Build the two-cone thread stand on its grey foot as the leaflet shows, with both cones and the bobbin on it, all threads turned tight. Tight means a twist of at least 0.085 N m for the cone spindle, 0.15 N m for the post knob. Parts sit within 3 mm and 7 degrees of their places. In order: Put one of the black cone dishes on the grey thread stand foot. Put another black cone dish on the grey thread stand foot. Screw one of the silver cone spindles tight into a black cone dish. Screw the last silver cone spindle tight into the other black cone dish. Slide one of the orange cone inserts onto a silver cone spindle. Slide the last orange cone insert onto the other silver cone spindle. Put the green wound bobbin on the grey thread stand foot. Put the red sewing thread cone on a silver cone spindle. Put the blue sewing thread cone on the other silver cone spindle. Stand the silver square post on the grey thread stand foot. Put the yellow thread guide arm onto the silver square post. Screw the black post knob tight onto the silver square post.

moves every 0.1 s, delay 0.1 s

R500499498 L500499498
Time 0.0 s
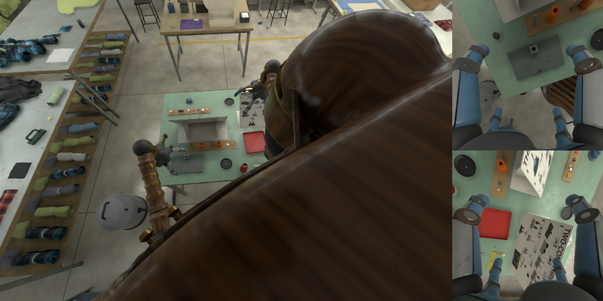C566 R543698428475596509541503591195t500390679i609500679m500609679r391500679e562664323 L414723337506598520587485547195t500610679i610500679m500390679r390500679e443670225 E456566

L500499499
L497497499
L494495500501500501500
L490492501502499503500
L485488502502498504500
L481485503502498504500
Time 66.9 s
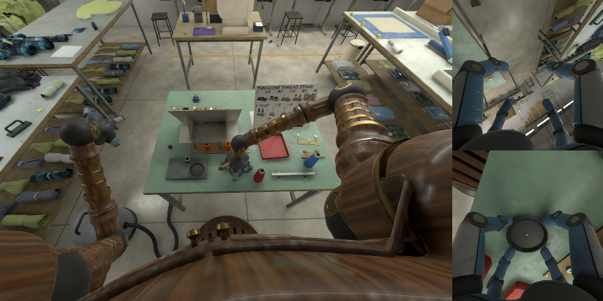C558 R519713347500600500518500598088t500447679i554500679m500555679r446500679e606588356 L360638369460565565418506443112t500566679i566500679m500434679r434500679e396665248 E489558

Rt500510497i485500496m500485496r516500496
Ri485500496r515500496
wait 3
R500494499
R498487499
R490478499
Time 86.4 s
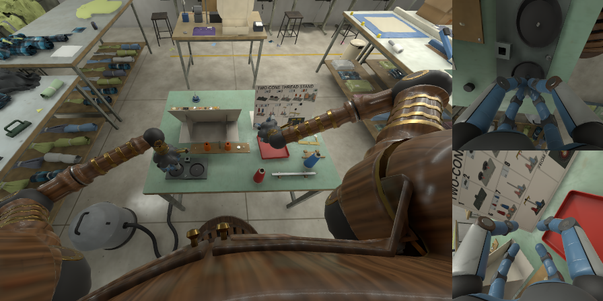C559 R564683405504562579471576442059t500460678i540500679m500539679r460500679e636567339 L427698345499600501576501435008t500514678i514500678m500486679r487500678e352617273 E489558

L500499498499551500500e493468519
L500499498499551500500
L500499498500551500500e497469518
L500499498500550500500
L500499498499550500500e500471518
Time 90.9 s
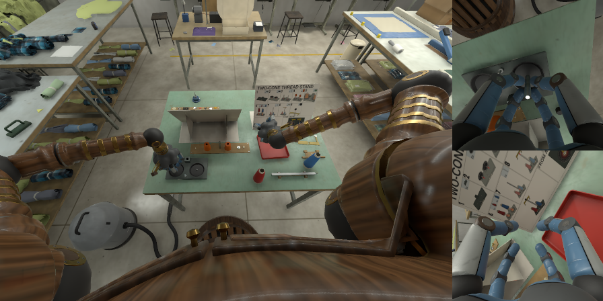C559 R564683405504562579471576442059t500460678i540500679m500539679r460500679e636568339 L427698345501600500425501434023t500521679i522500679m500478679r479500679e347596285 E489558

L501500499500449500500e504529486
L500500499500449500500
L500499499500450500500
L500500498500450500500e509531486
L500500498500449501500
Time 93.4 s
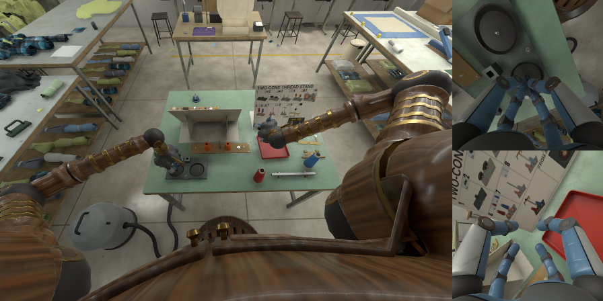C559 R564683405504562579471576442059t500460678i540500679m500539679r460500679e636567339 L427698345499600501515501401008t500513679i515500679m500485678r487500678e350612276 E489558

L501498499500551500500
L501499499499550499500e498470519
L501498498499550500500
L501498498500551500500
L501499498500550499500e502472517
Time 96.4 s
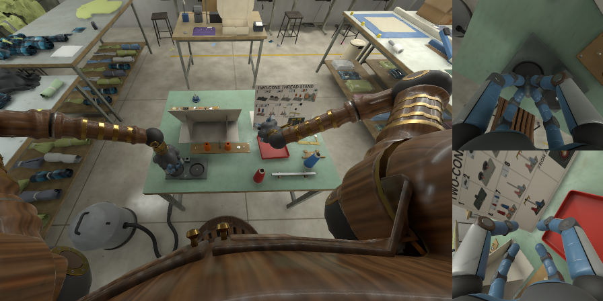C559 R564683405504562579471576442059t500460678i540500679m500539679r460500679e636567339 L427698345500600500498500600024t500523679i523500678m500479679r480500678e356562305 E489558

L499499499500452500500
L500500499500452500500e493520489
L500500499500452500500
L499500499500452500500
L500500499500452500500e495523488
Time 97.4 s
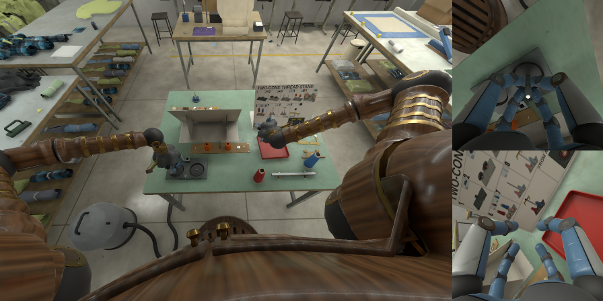C559 R564683405504562579471576442059t500460678i540500679m500539679r460500679e636567339 L427698345501600500410501457024t500522679i522500678m500479679r479500678e347591287 E489558

L500500499500449500500
L499500499500449500500e503528486
L500500499500450500500
L500500499500450501500
L500500499500449500500e509531486
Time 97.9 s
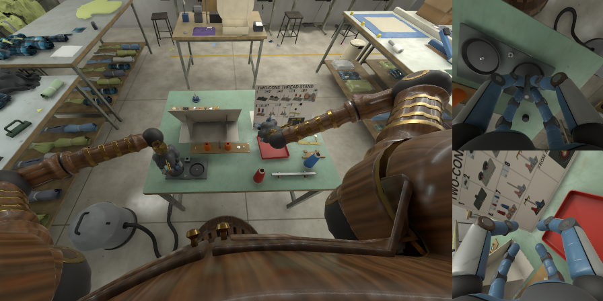C559 R564683405504562579471576442059t500460678i540500679m500539679r460500679e636567339 L427698345501600500486500401024t500522679i522500678m500479679r479500678e349608278 E489558

L500499499500449500500
L500500499500450500500
L500500499500450501500t500497500i498500500m500503500r502500500e514532486
L500500499500450501500t500496500i496500500m500505500r504500500
L500500499500450500500t500496500e518532486
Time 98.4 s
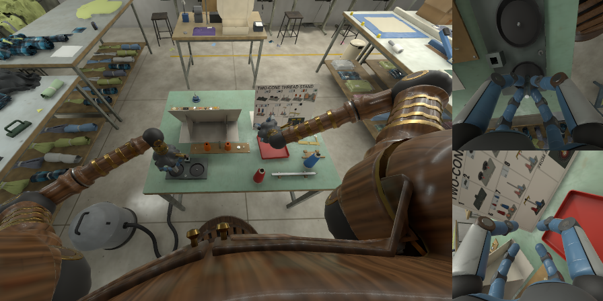C559 R564683405504562579471576442059t500460678i540500679m500539679r460500679e636568339 L427698345500600500575500434021t500520679i521500678m500480679r479500678e356626269 E489558

L501500499500449500500t500496500i496500500m500505500r504500500
L500499499500454501500t500496500i496500500m500505500r504500500e521530488
L500500499501474501500t500496500i496500500m500505500r504500500
L500500499501493501500t500495500i496500500m500500499r505500500
Lt500501500i501500500r505500500
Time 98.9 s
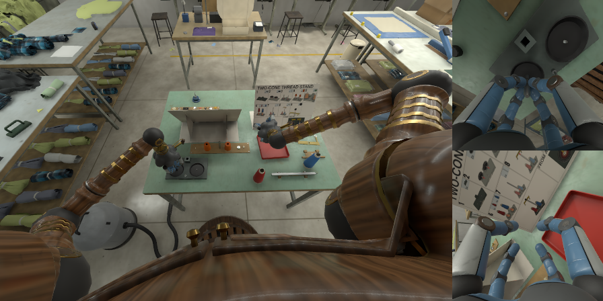C558 R564683406504562579471576442059t500460678i540500679m500539679r460500679e636567339 L427698345500600500600500501011t500515679i517500679m500485680r485500679e363638263 E489558

Lt500499499i498500499m500504498r501500499
L499500499500505500500t500494496i490501495m500513494r508500495
L500500499500524500500t500488494i483500491m500519491r514500491e488483510
L500499499500543500500m500516491
L500499499500550500500t500489494m501517491r515499491e480466518
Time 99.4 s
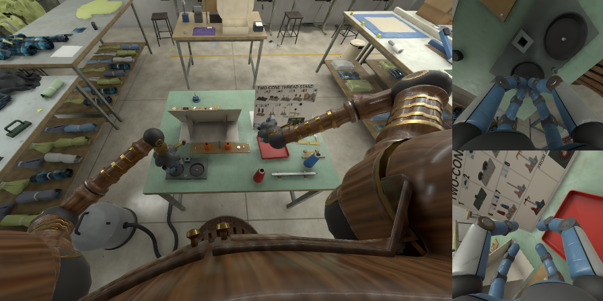C559 R564683406504562579471576442059t500460678i540500679m500539679r460500679e636568339 L427698345499600500597501476008t500514679i515499679m499486679r487501678e359631266 E489558

L500499499500551500500t500488493i483501490m502519489r516499490
L500499498500551500500t500487492i481501488m502521487r518498488e484466518
L500499498500550499500t500486492i480502488m502522487r519498488
L500499499499550499500e489467519
L501499498499551500500m503522487
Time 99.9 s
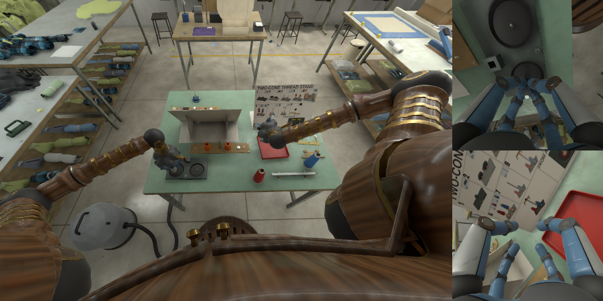C559 R564683405504562579471576442059t500460678i540500679m500539679r460500679e636568339 L427699345500600501533501406008t500513678i515499678m499486679r487501678e350612276 E489558

L501499498500551500500
L501499498500550499500e495469518
L501499498500550500500
L501499498500551500500
L501499498499551500500e501471519
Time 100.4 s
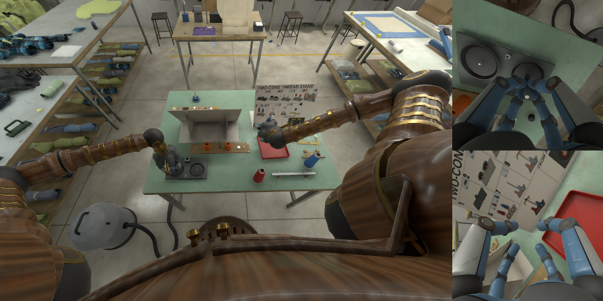C559 R564683405504562579471576442059t500460678i540500679m500539679r460500679e636567338 L427698345500600501439501421008t500513678i514499678m499486679r487501678e347595285 E489558

L501499498499550500500
L500499498500549500500
L500499497500549500500e504474516
L500499497500549500500m505521487
L500499497500548500500
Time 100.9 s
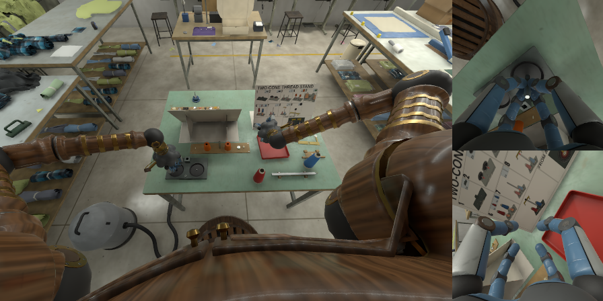C559 R564683405504562579471576442059t500460678i540500679m500539679r460500679e636568338 L427699345500600501400500506008t500514679i514499678m499486679r487501678e349580294 E489558

L500499497500548500500
L500499497500548500500e509476517
L500499497500548500500
L500499498500548501500r520497487
L500498498500548501500
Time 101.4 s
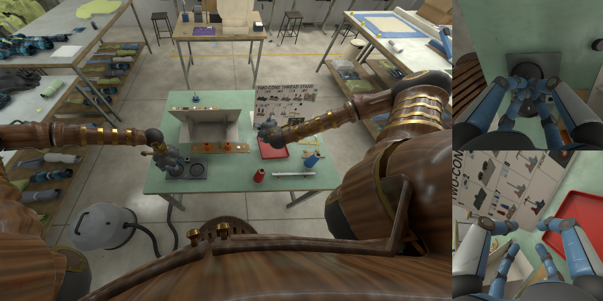C559 R564683405504562579471576442059t500460678i540500679m500539679r460500679e636567338 L427699345501600500438500579008t500514679i514500678m499487679r487501678e352570300 E489558

L499499498500548500500
L499499498500548500500e512481514
L499498498500548500500
L499499498500548500500
L499499498500548500500
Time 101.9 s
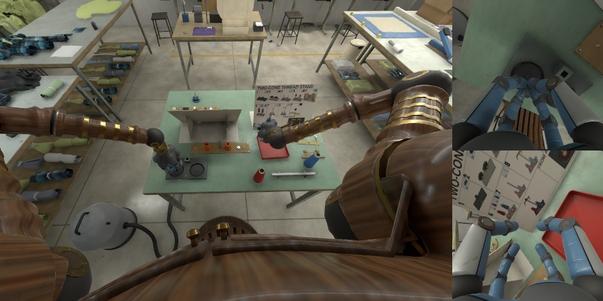C559 R564683405504562579471576442059t500460678i540500679m500539679r460500679e636568338 L427699345500600500536500593008t500514679i515500678m499487679r487501678e359557309 E489558

L499498498500540501500t500492496i489501494m503512494r511498494e513486512
L500499498500522500500t500499500i499500500m500501500r501500500
L500499498500507500500t500501500i501500500m500499500r499500500
L499499499500499500500t500502500i501500500m500499500r498500500
L499500499500487500500t500502499i501500499m500498499r498500499
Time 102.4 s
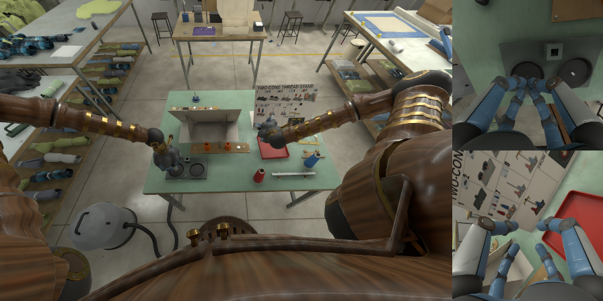C559 R564683405504562579471576442059t500460678i540500679m500539679r460500679e636567338 L427698345500600500575500566011t500516680i517500679m499485680r486501679e362553312 E489558

L500500499500469500500t500502499i502500499m500498499r497500499
L500500499500456500500t500506499i506500499m500493499r494500500e491516492
L500500499500452500500t500505500m501494500r495499501
L499500499500451500500t500503500i503500500r496499501
L500499499501452500500i501500501e489518488
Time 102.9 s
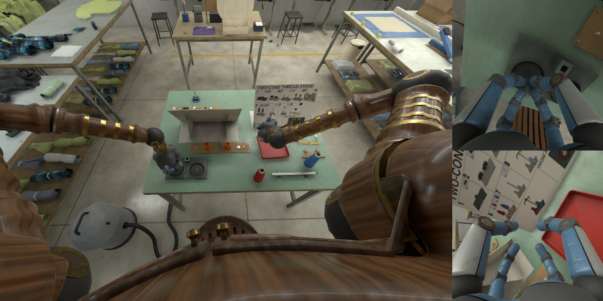C559 R564682405504562579471576442059t500460678i540500679m500539679r460500679e636567338 L427698345500600499515501599023t500522679i522500678m500479678r480501678e356561306 E489558

L500500499501452500500
L500500498500452500500r499500500
L500500499500452500500e492522488
L499500499500452500500
L500500499500452500500e494520489
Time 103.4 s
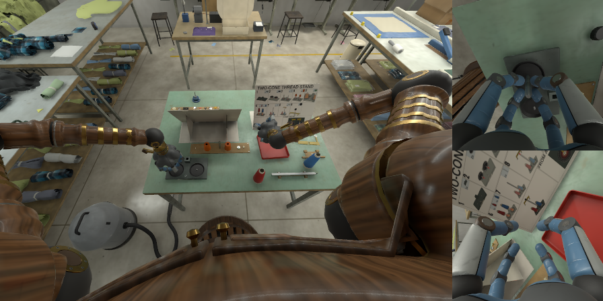C559 R564683405504562579471576442059t500460678i540500679m500539679r460500679e636568339 L427699345500600500428500570024t500522679i522500679m500478679r478500679e351574298 E489558

L500500499500452500500
L501499499500452500500
L500499499500452500500
L500500499500452500500e497524487
L500500499500451500500
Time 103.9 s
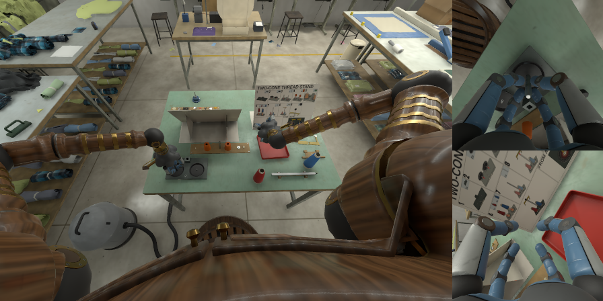C559 R564683405504562579471576442059t500460678i540500679m500539679r460500679e636568339 L427698345501600500401501483024t500522679i522500679m500478679r478500679e348586290 E489558

L500500499500450500500
L500500499500450500500e500527486
L500500499501450500500
L500500499500449500500
L500499499500449500500e506530486
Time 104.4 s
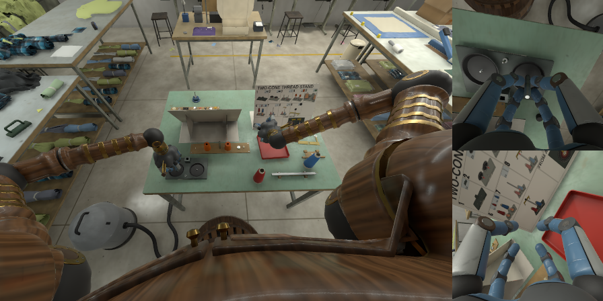C559 R564683405504562579471576442059t500460678i540500679m500539679r460500679e636567339 L427698345501600501459501409024t500522679i522500679m500478679r478500679e348603281 E489558

L500500499500450500500
L500500499500450500500
L500500499500449501500e510531486
L500500499500449501500t500499500i499500500m500501500r501500500
L501500499500450500500t500495500i495500500m500505500r505500500
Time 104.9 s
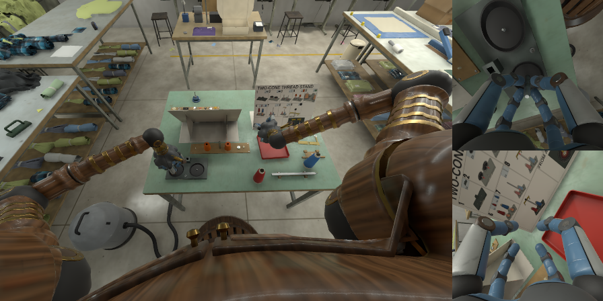C559 R564683405504562579471576442059t500460678i540500679m500539679r460500679e636567339 L427698345500600500554500416024t500522679i522500679m500478679r478500679e353621272 E489558

L500499499500450500500e517532485
L500499499500450501500t500495500i495500500m500505500r505500500
L500500499500450501500t500495500i494500500m500505500r505500500e521532487
L500501499500465501500t500495500i494500500m500505500r505500500
L500500499501486501500t500499500i499500500m500506500r506500500
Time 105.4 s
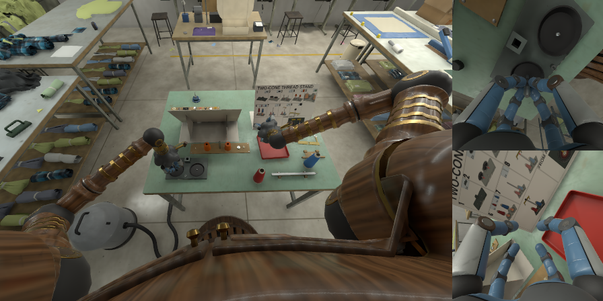C559 R564683405504562579471576442059t500460678i540500679m500539679r460500679e636568339 L427698345500600500599500489013t500516679i517500680m500483679r484500679e362635264 E489558

Lt500501499m500501499r506500499
L499500498500501500500t500495497i491500495m500508495r507500496
L500500499t500488494i482500491m499515491r513500491
L500500500500501500500t500487494i479499489m499517490r515500490
L500499499500516500500t500489494i482500490m500515491r514500491
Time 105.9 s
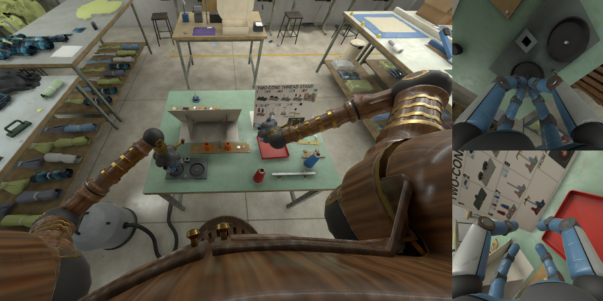C559 R564683406504562579471576442059t500460678i540500679m500539679r460500679e636567339 L427698345500600500600500501008t500514679i515500680m500486679r487500679e363638263 E489558

L500499499500537500500e482474514
L499499499500548500500t500489494i481501489m501517490r516500490
L500499499500551500500t500487493i479501488m501519489r518500489e481465518
L500499499500551500500t500486492i477501486m501521487r520500487
L500499499500551500500m501522487e485466518
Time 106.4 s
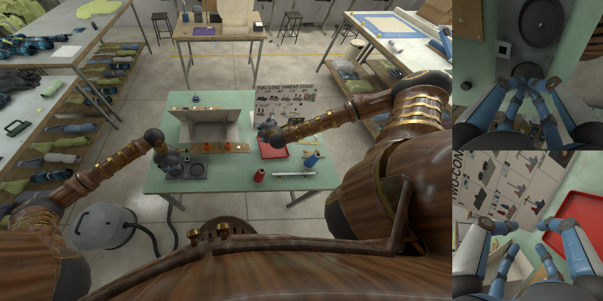C559 R564683405504562579471576442059t500460678i540500679m500539679r460500679e636568339 L427699345499600500572501431008t500513679i515500680m500486679r487500679e354621272 E489558

L500499499500550499500
L500499499500550499500e490467518
L500499498500551500500
L501499498500551500500
L501499498499551500500e497470519
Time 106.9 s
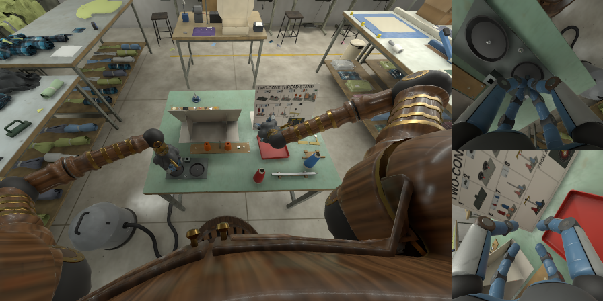C559 R564683405504562579471576442059t500460678i540500679m500539679r460500679e636567339 L427699345500600501482501402008t500513679i514500679m500486679r487500679e348603281 E489558

L501499498500551500500
L501499498500550500500e500471518
L501499498500550500500
L501499498500550500500
L501499498500549500500e505475518
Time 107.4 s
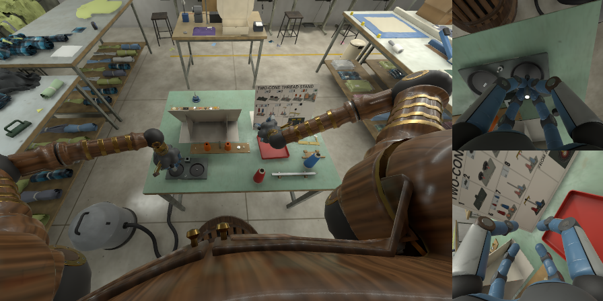C559 R564683405504562579471576442059t500460678i540500679m500539679r460500679e636567338 L427699345500600501408501461008t500513679i514500679m499486679r487500679e348587290 E489558

L501499497500548500500
L501499497500548500500
L500499497499548500500e508477517
L500499497500548500500m503521487
L500499497500548500500
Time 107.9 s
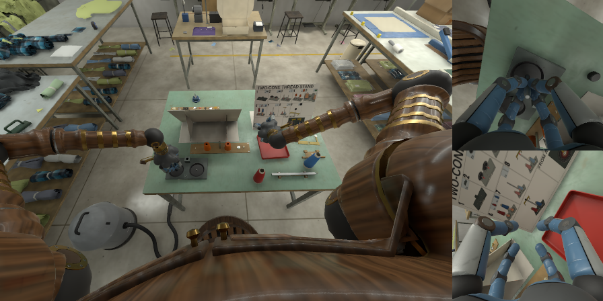C559 R564683405504562579471576442059t500460678i540500679m500539679r460500679e636567338 L427698345501600500410500544008t500513679i514500679m499486679r487500679e350575297 E489558

L500499497500549500500e512479517
L500499497500549500500
L500499497500548500500
L500499497500548500500
L499499497500548500500e514482515
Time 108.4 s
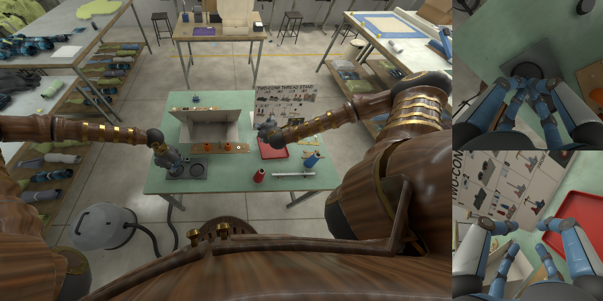C559 R564684405504562579471576442059t500460678i540500679m500539679r460500679e636568338 L427699345501600500483500599008t500514679i514500679m500486679r487500679e355564305 E489558

L499499498500548500500
L499498498500548501500
L499499498500545500500t500489494i483500490m502516491r515500491e513485512
L499499498500529500500t500496498i494500497m501506497r505500497
L499499498500512500500t500501500i501500500m500499500r499500500
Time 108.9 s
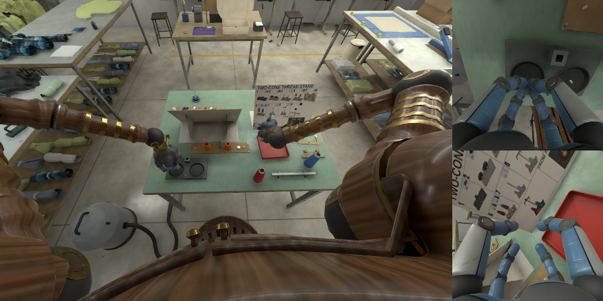C559 R564683405504562579471576442059t500460678i540500679m500539679r460500679e636567338 L427699345500600500572500569008t500514679i515500680m500486679r487500679e362553312 E489558

L499499498500502500500t500501500m500499500r499500500
L499499498500493500500t500502499i501500499m500498499r498500499
L500500499500476500500t500502499i502500499m500498499r498500499
L500500499500459500500t500505499i505500499m500494500r494500500
L499500499500452500500t500505500i507500499m500494500r494500500e490517491
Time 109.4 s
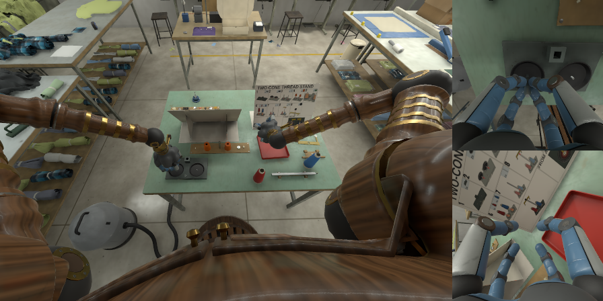C559 R564683405504562579471576442059t500460678i540500679m500539679r460500679e636567338 L427698345500600500563500577013t500517679i517500680m500484679r485501678e361554311 E489558

L500500499500452500500i504500499
L500500499500452500500i502500500r497499500
L500500499500452500500
L500499499500452500500e491518489
L500500499501452500500
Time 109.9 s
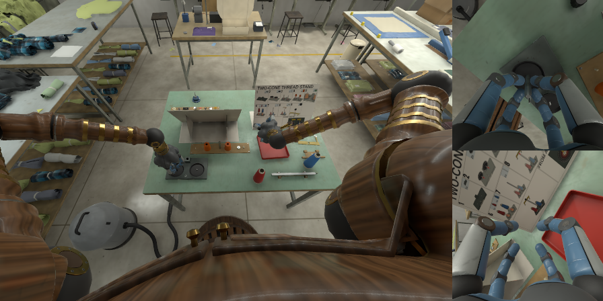C559 R564683405504562579471576442059t500460678i540500679m500539679r460500679e636568339 L427699345500600499475501597024t500522679i523500679m500478679r479500678e354565304 E489558

L500500499501452500500
L499500498500452500500e493521488
L500499499500452500500
L500499499500452500500
L500500499500452500500
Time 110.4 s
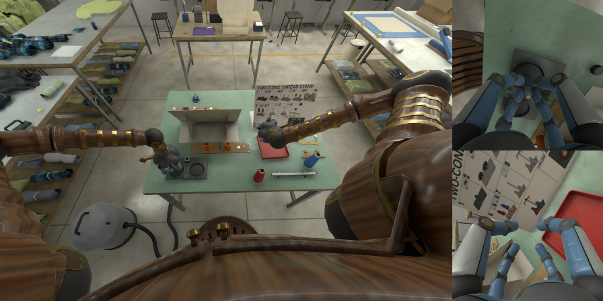C559 R564683405504562579471576442059t500460678i540500679m500539679r460500679e636567339 L427698345501600500404500528024t500522679i522500679m500478679r478500678e349579295 E489558

L500500499500452500500e497523488
L500500499500451500500
L500500499500451500500
L500500499500450500500e500529485
L500500499500449500500
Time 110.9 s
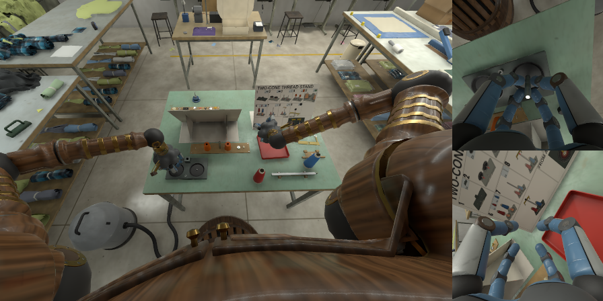C559 R564683405504562579471576442059t500460678i540500679m500539679r460500679e636568339 L427699345500600500416501445024t500522679i522500679m500478679r478500678e347591288 E489558

L500500499500450500500e503529486
L500500499500450500500
L500499499500449501500
L500499499500449500500e508530486
L500500499501450500500
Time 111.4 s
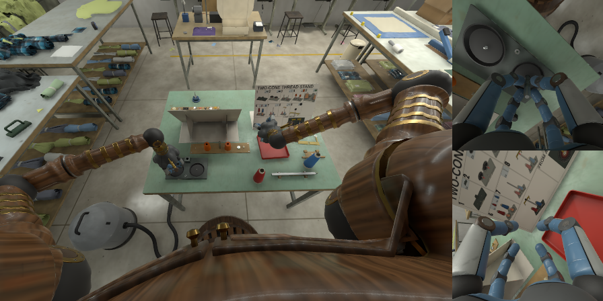C559 R564683405504562579471576442059t500460678i540500679m500539679r460500679e636567339 L427698345500600500500500400024t500522679i522500679m500478679r478500678e349608278 E489558

L500500499500450500500
L500500499500450500500t500495500i496500500m500504500r503500500e514532486
L500500499500450501500i495500500r504500500
L500500499500449501500t500495500m500505500e519533486
L501500499500449500500t500495500i495500500m500505500r504500500
